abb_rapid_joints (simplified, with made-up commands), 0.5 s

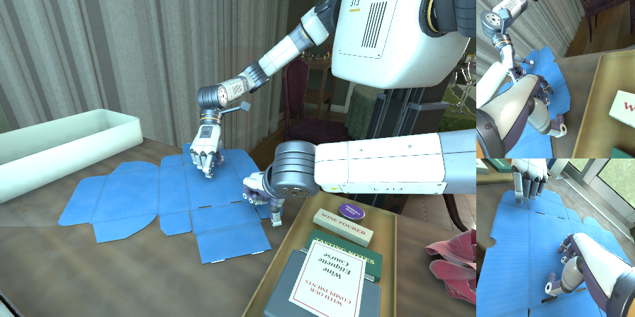R joints 42 28 -61 90 62 -55 -9, 514 -20 730, -12 7 -99, 53 85 0, 31, tips 15 15 107, 16 78 108, 6 44 74, -10 40 66, -22 39 60. L joints 49 56 -79 98 107 -47 -70, 436 175 730, 0 -10 -99, 2 99 -10, 31, tips 17 -15 107, 16 -78 107, 6 -44 74, -10 -40 66, -22 -39 60. Torso joints 655. Camera 632 576 1099, -26 -84 -47, -96 29 2
T_ROB_R: MoveAbsJ [41.6,27.9,-61.3,89.5,62.1,-55.0,-9.2], v10, fine, tool0;
T_ROB_R: g_MoveTo 30.7;
T_ROB_R: Set_thumb [15.5,15.0,107.0];
T_ROB_R: Set_index [15.8,77.9,107.8];
T_ROB_R: Set_middle [6.2,43.5,74.2];
T_ROB_R: Set_ring [-9.9,40.3,65.9];
T_ROB_R: Set_little [-21.7,39.1,59.6];
T_ROB_L: MoveAbsJ [49.4,55.9,-78.8,98.2,106.7,-47.4,-69.9], v10, fine, tool0;
T_ROB_L: g_MoveTo 31.1;
T_ROB_L: Set_thumb [16.6,-14.8,107.2];
T_ROB_L: Set_index [15.9,-78.1,107.4];
T_ROB_L: Set_middle [5.9,-43.6,74.3];
T_ROB_L: Set_ring [-10.0,-40.2,66.2];
T_ROB_L: Set_little [-21.6,-38.9,59.9];
Set_torso [654.8];

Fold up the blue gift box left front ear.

T_ROB_R: MoveAbsJ [40.6,27.7,-61.4,88.0,62.8,-53.4,-11.0], v20, fine, tool0;
T_ROB_R: g_MoveTo 31.3;
T_ROB_R: Set_thumb [13.1,15.1,107.1];
T_ROB_R: Set_index [15.6,78.0,107.8];
T_ROB_R: Set_middle [6.2,43.5,74.3];
T_ROB_R: Set_ring [-9.9,41.0,65.8];
T_ROB_R: Set_little [-21.4,39.1,59.7];
T_ROB_L: MoveAbsJ [50.0,55.6,-78.7,98.7,106.4,-47.8,-68.7], v20, fine, tool0;
T_ROB_L: g_MoveTo 30.2;
T_ROB_L: Set_thumb [14.7,-15.7,106.7];
T_ROB_L: Set_index [15.9,-77.8,106.9];
T_ROB_L: Set_middle [5.9,-43.7,74.2];
T_ROB_L: Set_ring [-10.4,-40.3,66.5];
T_ROB_L: Set_little [-21.4,-38.9,59.9];
Set_torso [653.8];
